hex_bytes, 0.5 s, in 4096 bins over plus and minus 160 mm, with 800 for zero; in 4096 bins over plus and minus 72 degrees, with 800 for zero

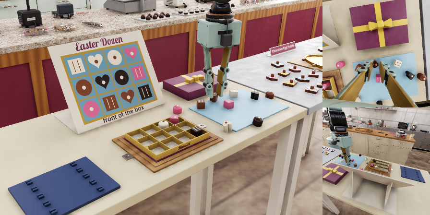R 186 453 1113, 0 100 0, 94 0 35, 26. Base. Camera 503, 0 42 91, 100 0 0

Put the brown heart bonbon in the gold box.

5BC5CF6428007FE97EDA3800800800
